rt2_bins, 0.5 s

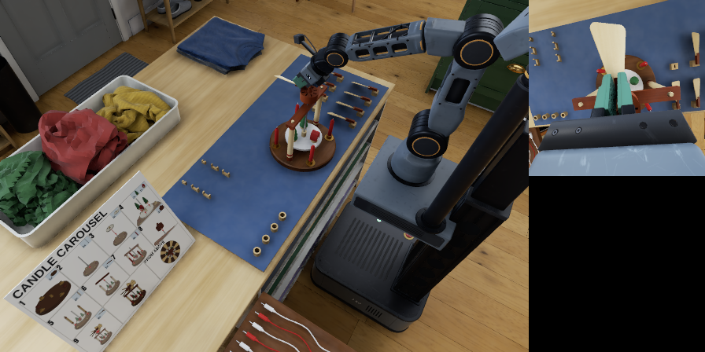R 482 49 304, 57 0 -82, 0 -100 0, 7. Base. Camera 66 910 1083, 32 -50 -81, -84 -54 0

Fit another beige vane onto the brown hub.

0 128 128 128 128 128 128 196 128 128 128
